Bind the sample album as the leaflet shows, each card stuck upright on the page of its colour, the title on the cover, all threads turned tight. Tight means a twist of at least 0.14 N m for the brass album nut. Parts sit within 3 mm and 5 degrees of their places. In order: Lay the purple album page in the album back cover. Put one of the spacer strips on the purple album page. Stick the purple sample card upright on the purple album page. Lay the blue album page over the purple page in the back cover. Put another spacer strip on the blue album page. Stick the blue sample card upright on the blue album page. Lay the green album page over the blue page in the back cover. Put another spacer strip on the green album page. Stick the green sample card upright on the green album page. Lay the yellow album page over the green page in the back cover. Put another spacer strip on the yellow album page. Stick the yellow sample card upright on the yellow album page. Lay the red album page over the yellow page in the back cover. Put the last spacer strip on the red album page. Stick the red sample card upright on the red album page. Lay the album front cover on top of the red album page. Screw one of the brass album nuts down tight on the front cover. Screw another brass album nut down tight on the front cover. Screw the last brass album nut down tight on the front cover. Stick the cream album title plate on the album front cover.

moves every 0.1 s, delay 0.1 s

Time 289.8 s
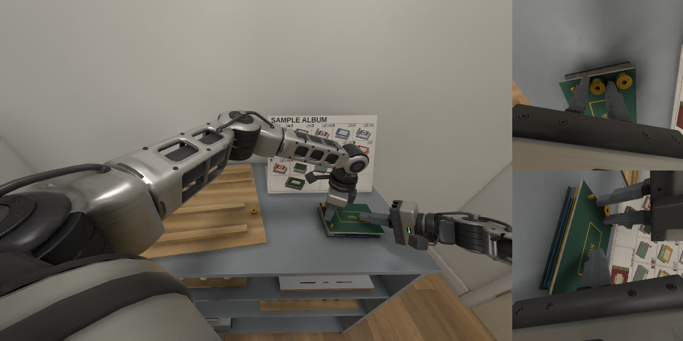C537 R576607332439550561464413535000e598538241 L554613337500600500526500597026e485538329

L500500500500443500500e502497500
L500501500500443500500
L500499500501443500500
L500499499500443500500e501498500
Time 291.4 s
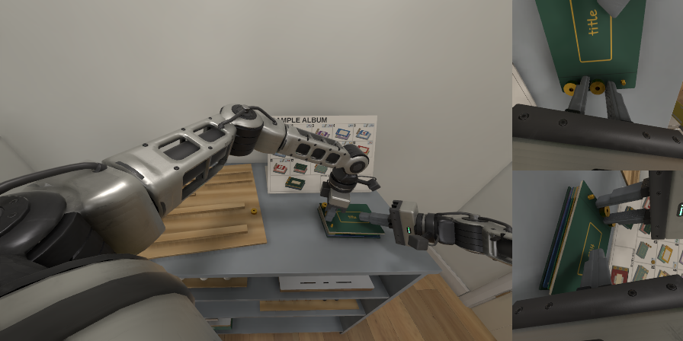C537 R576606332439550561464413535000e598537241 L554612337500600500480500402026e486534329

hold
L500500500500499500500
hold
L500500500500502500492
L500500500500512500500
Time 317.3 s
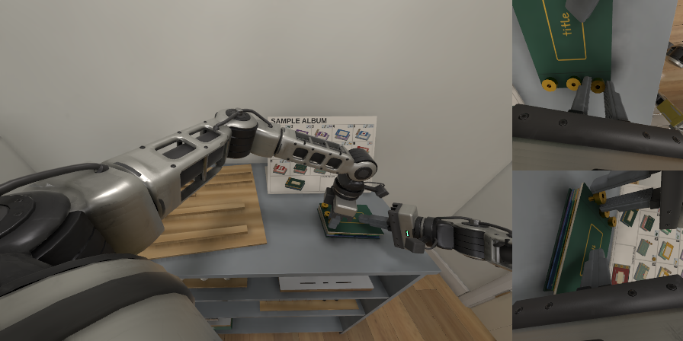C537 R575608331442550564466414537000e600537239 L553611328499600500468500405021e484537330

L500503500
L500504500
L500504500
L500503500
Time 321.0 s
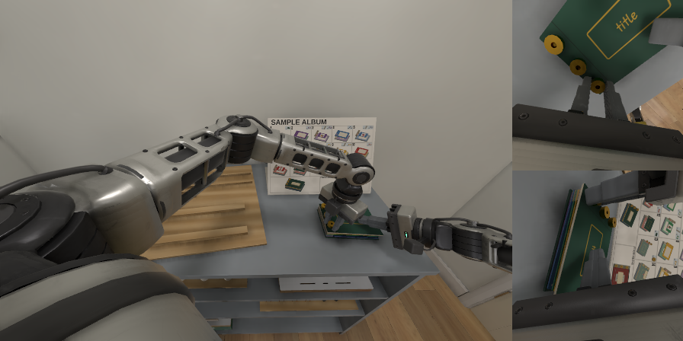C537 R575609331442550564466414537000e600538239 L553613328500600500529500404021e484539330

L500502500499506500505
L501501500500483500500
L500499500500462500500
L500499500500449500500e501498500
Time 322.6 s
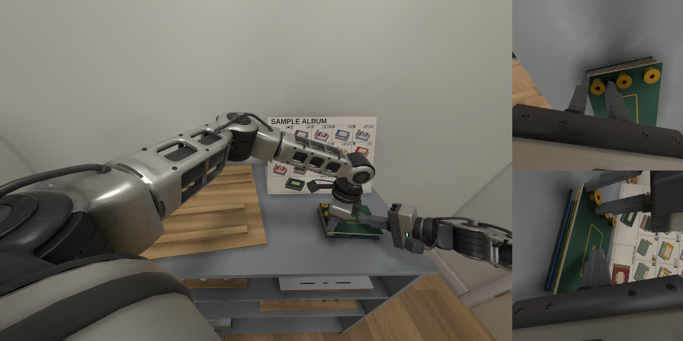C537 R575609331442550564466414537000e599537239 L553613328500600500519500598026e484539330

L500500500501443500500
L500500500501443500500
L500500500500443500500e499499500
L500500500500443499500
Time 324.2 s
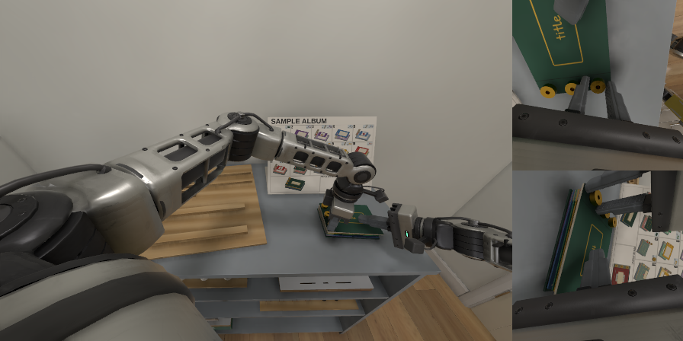C537 R575609331442550564466414537000e599537239 L553613328499600500468500405026e484539329

hold
hold
L500500500500512500492
L500500500500525500500
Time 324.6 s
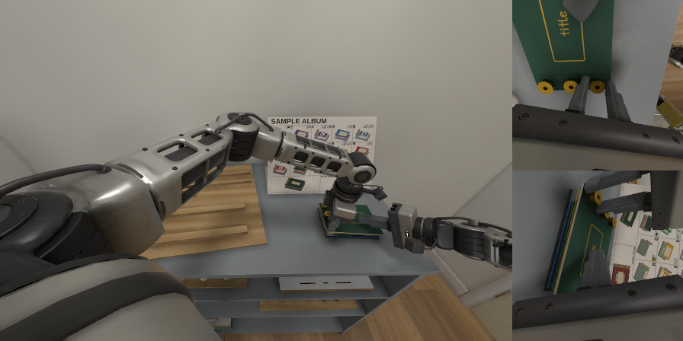C537 R575608331442550564466414537000e599537239 L553613328499600500467500406026e484539329

L500500500500540500500e500498500
L500500500500551500500
L500500500500556500497
L500500500499557500500e501499500
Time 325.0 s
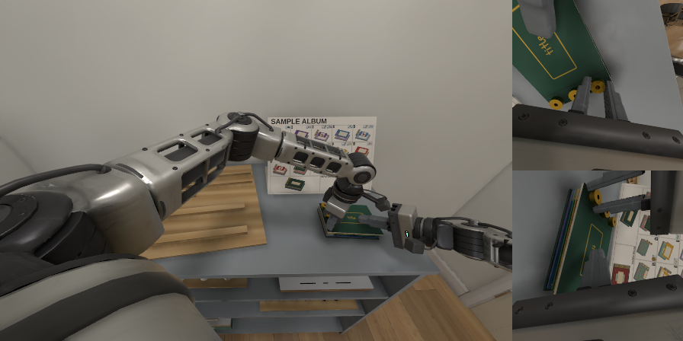C537 R575609331442550564466414537000e599537239 L553613328500600501413500451021e484539329

L500500500499557500500
L500500500500557500500
L500500500500557500500
L500500500500557500500e501499500
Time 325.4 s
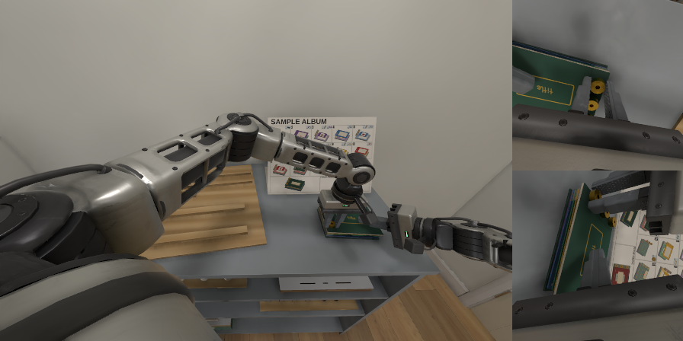C537 R575609331442550564466414537000e599538239 L554614328500600501402500521021e484540330

L500501500500557501500
L500501500500557501500
L500501500500557500500e501500500
L500501500500557500500
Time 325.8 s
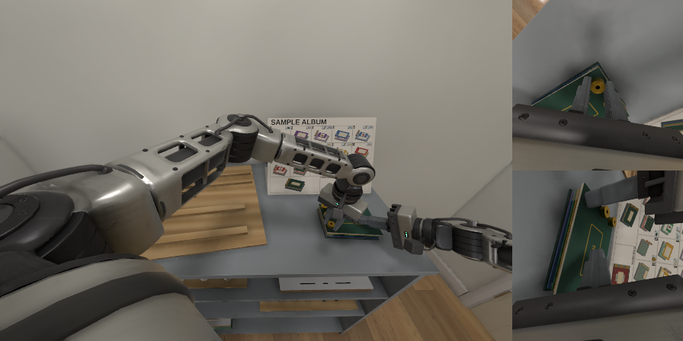C537 R575609331442550564466414537000e599538239 L554614328500600501459500591021e484540329

L499501500500557500500
L499501500500557500500
L499501500500557501500e502499500
L500501500500558501500
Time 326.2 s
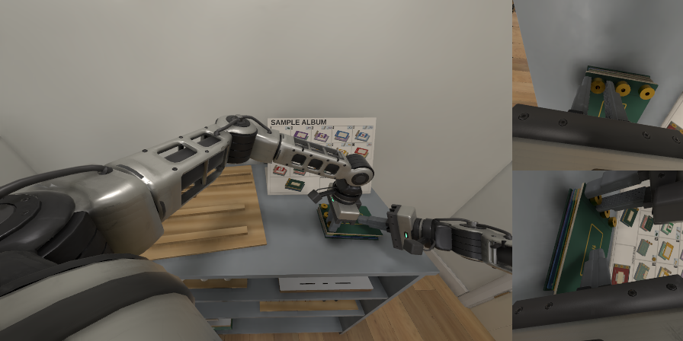C537 R575609331442550564466414537000e599538239 L554614328501600500540499592021e484540330

L500501500500558501500
L500501500500557500500e500499500
L500501501500557500500
L500501501500557500497
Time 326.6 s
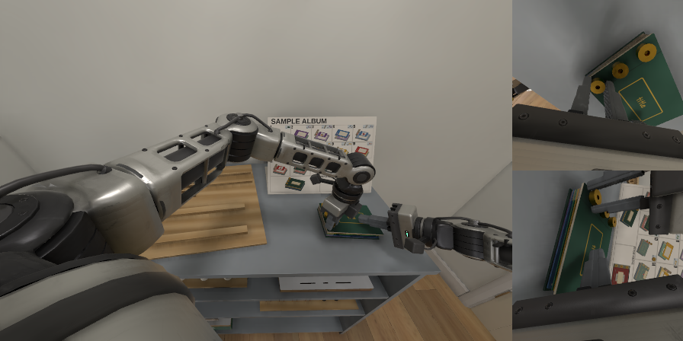C537 R575609331442550564466414537000e600537239 L554613328500600500595500532021e484539330

L500501501500557500500
L500501501500557500500e500500500
L500501501500557500500
L500501501500557500500e501498500
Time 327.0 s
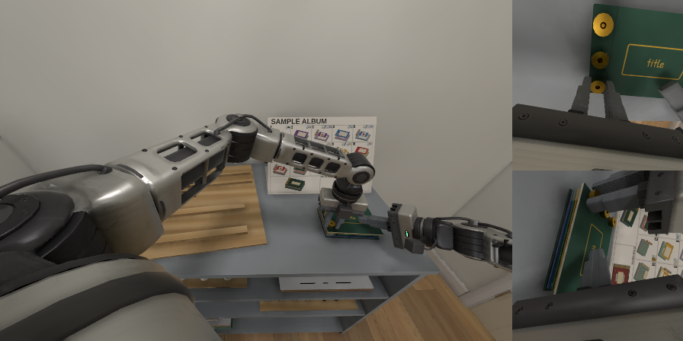C537 R575609331442550564466414537000e600537239 L553613328500600500587500451021e484539330

L500501501500557500500
L500501501500555500500
L501501500500546500500
L501501500500532500505
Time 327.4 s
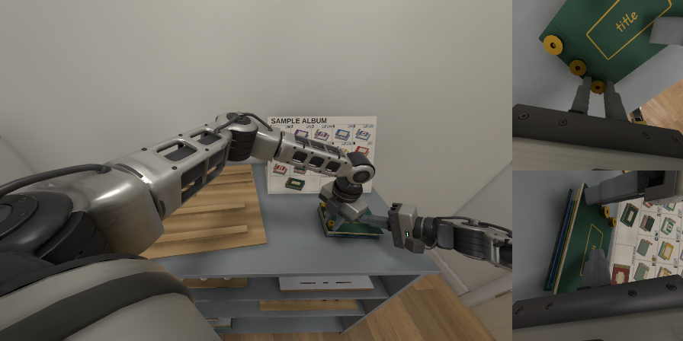C537 R575608331442550564466414537000e600537239 L553613328500600500529500404021e484539330

L501501500500507500500e503497499
L501501500500482500500
L500499500500462500500
L500500500500449500500
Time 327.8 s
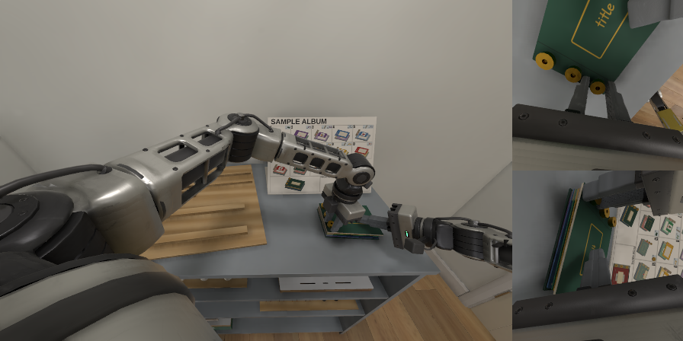C537 R575609331442550564466414537000e599538239 L553614328500600500544500410026e484540329

L500500500500444500500e501499500
L500500500500443500500
L500499500501443500500
L500500500501443500500e501499500
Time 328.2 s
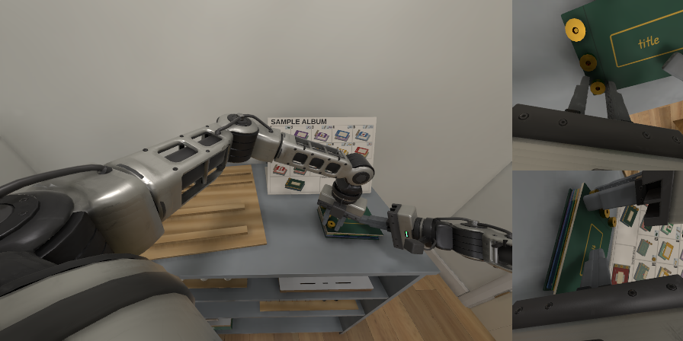C537 R575609331442550564466414537000e599538239 L553614328500600499592500462026e484540330

L500500500500443500500
L500500500500443500500
L500500500500443500500e500499500
L500500500500443500500
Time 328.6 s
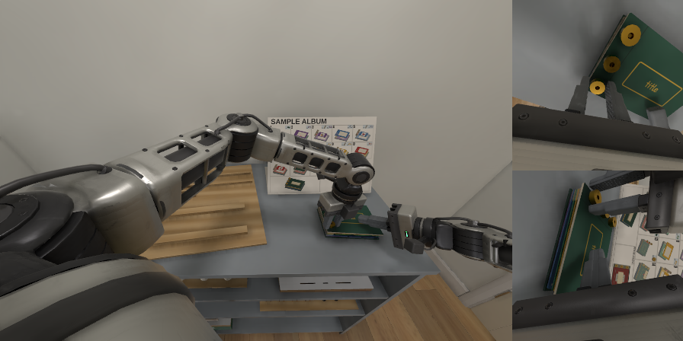C537 R575609331442550564466414537000e599538239 L553614328500600500590500543026e484539330

L500500500500443500500
L500500500500443500500e501499500
L500500500501443500500
L500499500501443500500
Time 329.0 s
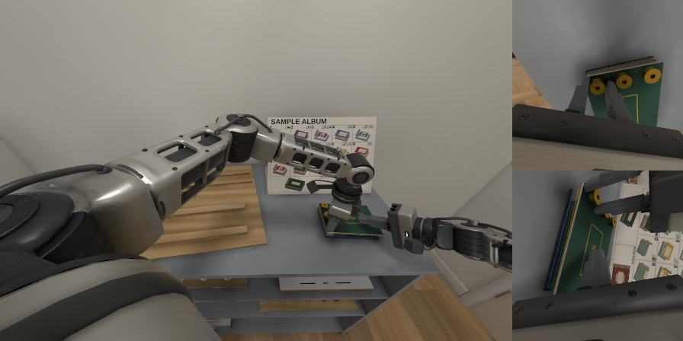C537 R575609331442550564466414537000e599537239 L553614328500600500529500596026e484539329

L500500500500443500500
L500500500500443500500e499499500
L500500500500443500500
L500500500501443500500
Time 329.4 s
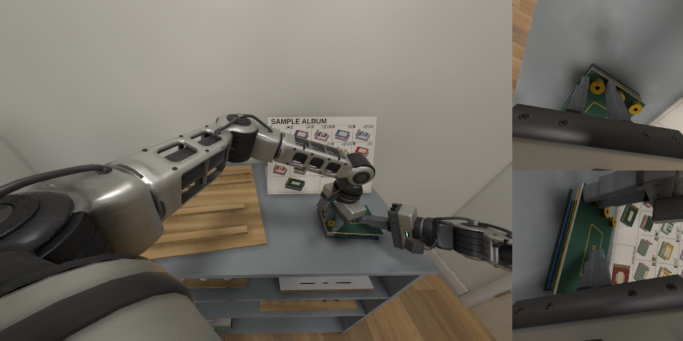C537 R575608331442550564466414537000e600537239 L553613328500600500441500580026e484539330

L500500500500442500500e499498500
L500500500500443499500
L500500500501443500500
L500500500500443500500e500499500
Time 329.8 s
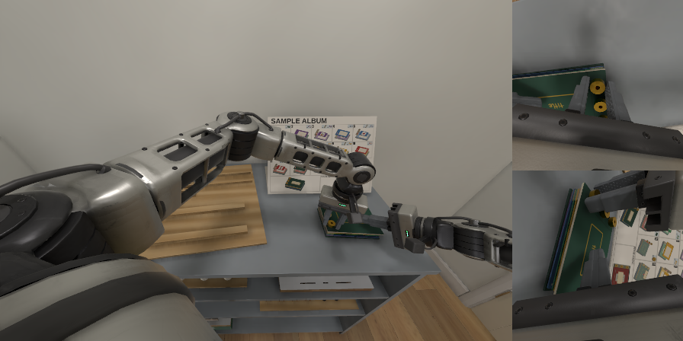C537 R575608331442550564466414537000e600537239 L553613328500600501402500520026e484539329

L500500500500443500500
L500500500500443500500
L500500500500443500500
L500500500501445500500e501498499
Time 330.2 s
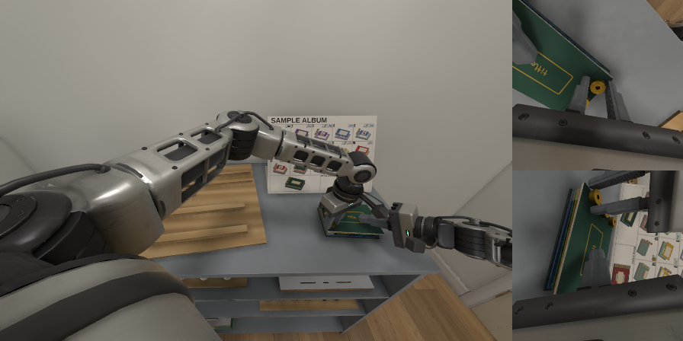C537 R575608331442550564466414537000e600537238 L553613328499600500426499433026e484539329

L500500500501454500500
L500500499500467500500
L500501500500482500500
hold
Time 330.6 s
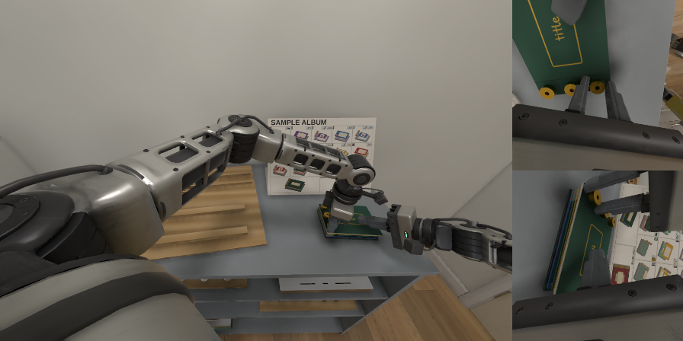C537 R575610331442550564466414537000e599538239 L553614328499600500468500405026e484540329

L500500500
hold
L500500500500502500492
L500500500500511500500
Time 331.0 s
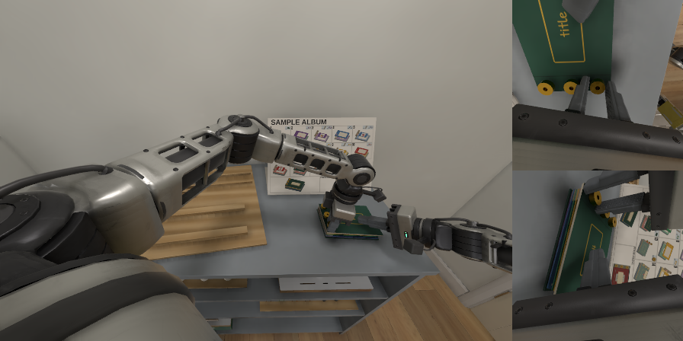C537 R575609331442550564466414537000e599538239 L553614328499600500468500405026e484540329

L500500500500524500500
L500500500500539500500e501498500
L500500500499550500500
L500500500499556500500
